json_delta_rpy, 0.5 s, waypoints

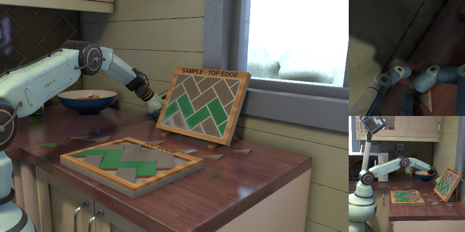R 771 187 16, 64 -20 -74, -76 -4 -65, 10, tips 0 0 147, 16 10 108, -17 9 108. Base. Camera -263 -803 359, 71 66 -22, 68 -73 1

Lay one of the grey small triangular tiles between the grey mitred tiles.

{"arm": {"position": {"x": -35.0, "y": 3.9, "z": 0.4}, "thumb": {"thumb_x": 0.0, "thumb_y": -0.1, "thumb_z": 0.1}, "index": {"index_x": 0.1, "index_y": 0.1, "index_z": -0.1}, "middle": {"middle_x": -0.2, "middle_y": 0.0, "middle_z": -0.1}}, "base": {"forward": 0.2, "left": 0.1, "turn_left": 0.0}}
